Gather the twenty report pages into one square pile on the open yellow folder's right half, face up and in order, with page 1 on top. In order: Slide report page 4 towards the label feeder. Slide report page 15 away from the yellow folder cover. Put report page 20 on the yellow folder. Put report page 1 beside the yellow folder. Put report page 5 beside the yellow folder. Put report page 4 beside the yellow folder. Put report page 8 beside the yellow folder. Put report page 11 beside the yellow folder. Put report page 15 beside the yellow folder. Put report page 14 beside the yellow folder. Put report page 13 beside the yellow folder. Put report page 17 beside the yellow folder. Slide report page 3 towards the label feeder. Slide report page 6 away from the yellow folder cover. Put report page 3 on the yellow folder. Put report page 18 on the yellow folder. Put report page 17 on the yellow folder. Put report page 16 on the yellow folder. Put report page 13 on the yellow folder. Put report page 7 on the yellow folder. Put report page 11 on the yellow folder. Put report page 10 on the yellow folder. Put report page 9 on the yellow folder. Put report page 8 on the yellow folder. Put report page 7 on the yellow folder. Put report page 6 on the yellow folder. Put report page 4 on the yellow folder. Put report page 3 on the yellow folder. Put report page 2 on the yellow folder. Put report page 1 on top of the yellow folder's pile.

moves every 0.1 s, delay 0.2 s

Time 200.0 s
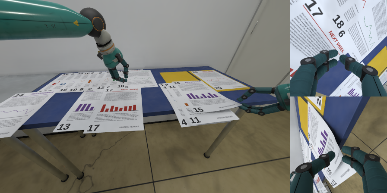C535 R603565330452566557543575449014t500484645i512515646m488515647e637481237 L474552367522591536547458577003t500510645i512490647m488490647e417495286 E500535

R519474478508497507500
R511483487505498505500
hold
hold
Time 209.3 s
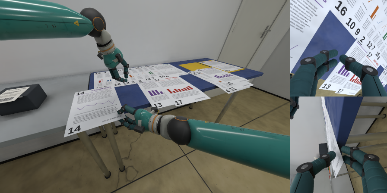C535 R476574323417526549522597486010t500486645i512513647m488513647e584534255 L474552367522591536548458577003t500510645i512490647m488490647e417495286 E500535

Rt500505500i500495500m500495500
Rt500505500i500495500m500495500
Rt500505500i500495500m500494500
Rt500506499i500494499m500493499
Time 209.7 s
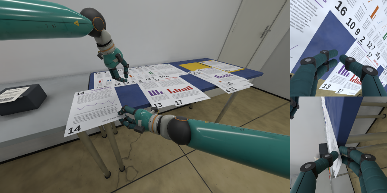C535 R476574323417526549522597486000t500491646i512508647m488508647e584534255 L474552367522591536548458577003t500510645i512490647m488490647e417495286 E500535

Rt500504498i500497498m500496498
Rt500507497i500495498m500495497
R501499498
R506491486m500494498
R512484473
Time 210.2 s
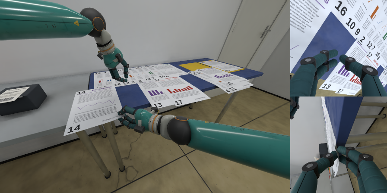C535 R476574323417526549522597487000t500492647i512506647m488506648e584534255 L474552367522591536547458577003t500510645i512490647m488490647e417495286 E500535

R516482463501500501500
R518482457
R519483453501499502500
R519484453501499503500
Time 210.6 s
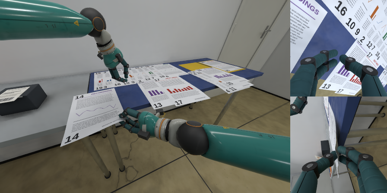C535 R480568312417526549522597487000t500492647i512506648m488506648e594533251 L474552367522591536548458577003t500510645i512490647m488490647e417495286 E500535

R519486452502500502500
R519487452502500502500
R519489452
R519491451501499502500
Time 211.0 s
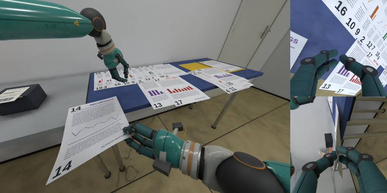C535 R489561291416523550520597488000t500492647i512506648m488506648e607532235 L474552367522591536547458577003t500510645i512490647m488490647e417495286 E500535

R519492450501499503500
R520492452
R523491462501500502500
R528489475
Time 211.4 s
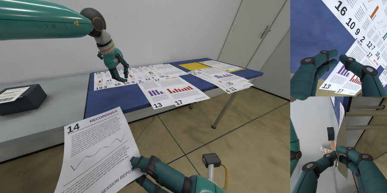C535 R498556270415520550517598490000t500492647i512506648m488506648e616530213 L474552367522591536547458577003t500510645i512490647m488490647e417495286 E500535

R536486494
R541482511
R542478520501501501500
R540476524
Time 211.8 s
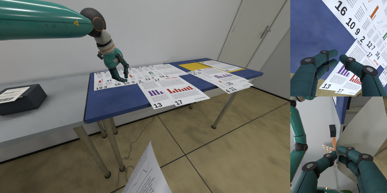C535 R511551259415518550516598491000t500492647i512506648m488506648e623520192 L474552367522591536547458577003t500510645i512490647m488490647e417495286 E500535

R537474527e519471505
R536472529500501500500
R534471530500502500500
R532470530500502501500
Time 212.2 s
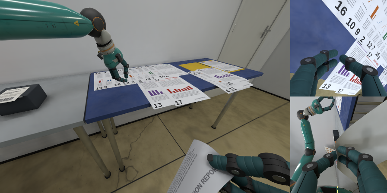C535 R530541269416518551515598491000t500492647i512506648m488506648e632507192 L474552367522591536547458577003t500510645i512490647m488490647e417495286 E500535

R529467531501503501500
R526466531501504501500
R524464531500504500500
R522462531500504500500
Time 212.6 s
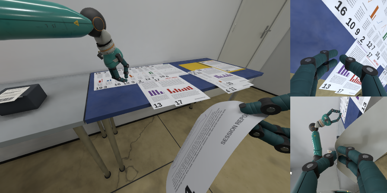C535 R544527282417518553515598491000t500492647i512506648m488506648e638494196 L474552367522591536548458577003t500510645i512490647m488490647e417495286 E500535

R521462532501504501500
R520463534501504501500
R516466536500504500500
R512467540500504500500
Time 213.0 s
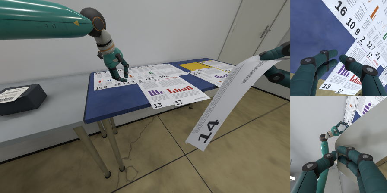C535 R555511296420518557514598490000t500492647i512506648m488506648e641483202 L474552367522591536547458577003t500510645i512490647m488490647e417495286 E500535

R510468542501505500500
R509469543501505500500
R507474543500505501500
R504479543500505501500e495494533
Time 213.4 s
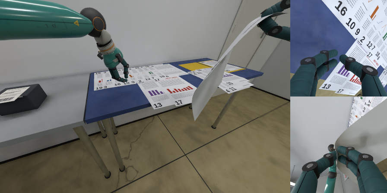C535 R561496313423518562514598489000t500492647i512506648m488506648e642472214 L474552367522591536548458577003t500510645i512490647m488490647e417495286 E500535

R499487543501504500500e494503534
R495493542501504500500e492507536
R493498544500504500500e490507538
R492499548500504500500
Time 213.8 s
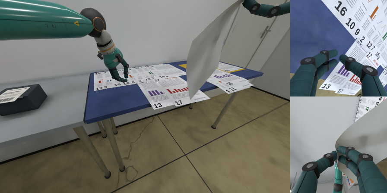C535 R562488333427517566513598488000t500492647i512506648m488506648e640470228 L474552367522591536547458577003t500510645i512490647m488490647e417495286 E500535

R491498552500505500500
R491499553500505500500
R491500552500505500500
R491500551500505500500
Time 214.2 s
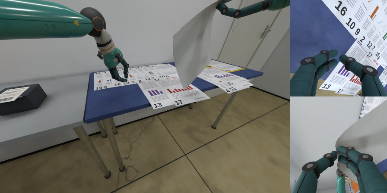C535 R558487354431518570512598487000t500492647i512506648m488506648e634472247 L474552367522591536548458577003t500510645i512490647m488490647e417494286 E500535

R491499552501505500500
R491500553501505500500
R493501542500504500500
R496501521
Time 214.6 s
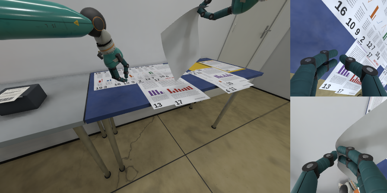C535 R554486378436517575511598487000t500492647i512506648m488506648e622474265 L474552367522591536548458577003t500510645i512490647m488490647e417494286 E500535

hold
hold
hold
R500500501
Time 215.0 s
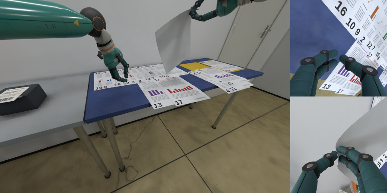C535 R552487389438517577511598486000t500492647i512506648m488506648e614476273 L474552367522591536548458577003t500510645i512490647m488490647e417494286 E500535

hold
B501498501
B502495501
B502492502
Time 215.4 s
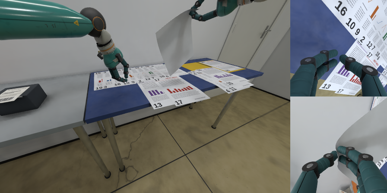C535 R552487389439517577511598486000t500492647i512506648m488506648e614476273 L474552367522591536547458577003t500510645i512490647m488490647e417494286 E500535

B503489503
B504487504
B505485504
B505482504
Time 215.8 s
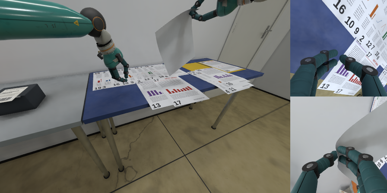C535 R552487389439517577511598486000t500492647i512506648m488506648e614476274 L474552367522591536547458577003t500510645i512490647m488490647e417495286 E500535

B506479505
B507477506
B508475507
B508473507
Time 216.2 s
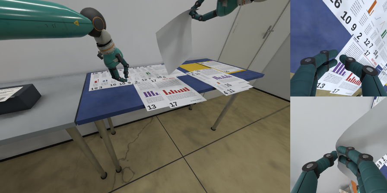C535 R552487389439517577511598486000t500492647i512506648m488506648e614476273 L474552367522591536547458577003t500510645i512490647m488490647e417495286 E500535

B509471508
B510470508
B510468509
B510466509
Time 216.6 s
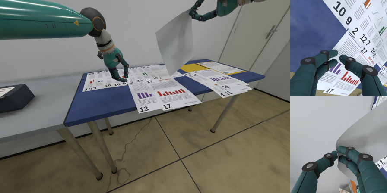C535 R552487389439517577511598486000t500492647i512506648m488506648e614476274 L474552367522591536547458577003t500510645i512490647m488490647e417495286 E500535

B511465509
B511464510
B512463510
B512462510
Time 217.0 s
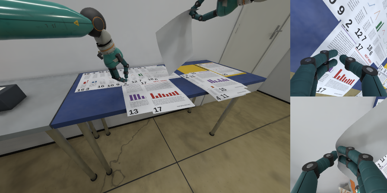C535 R552487389439517577511598486000t500492647i512506648m488506648e614476274 L474552367522591536548458577003t500510645i512490647m488490647e417495286 E500535

B512462510
B512461511
B512461510
B512461510
